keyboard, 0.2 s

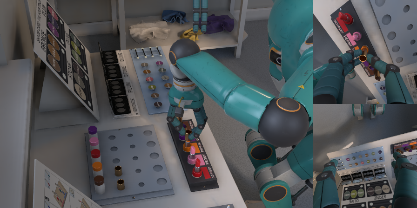R 126 561 1182, 0 100 0, 0 0 -100, 126, tips 0 -75 146, 12 74 147, -12 74 147. L 84 740 865, 7 100 -2, -94 7 33, 9, tips 0 11 146, 12 -14 147, -12 -14 147. Camera 816, 0 60 80, 100 0 0

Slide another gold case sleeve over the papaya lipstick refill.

L> f8 x9
